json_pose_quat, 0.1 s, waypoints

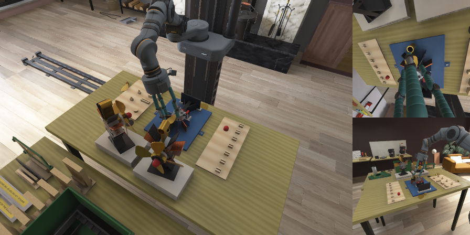R 662 189 101, 1 35 -94, 50 -81 -29, 54. Base. Camera 1177 529 745, -59 -35 -73, -52 85 1
{"arm": {"position": [0.662, 0.189, 0.101], "rotation": [0.168, -0.951, -0.255, -0.052], "gripper": 0.054}, "base": [0.000, 0.000, 0.000]}

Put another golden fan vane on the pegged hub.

{"arm": {"position": [0.625, 0.109, 0.115], "rotation": [0.154, -0.982, -0.093, -0.058]}}
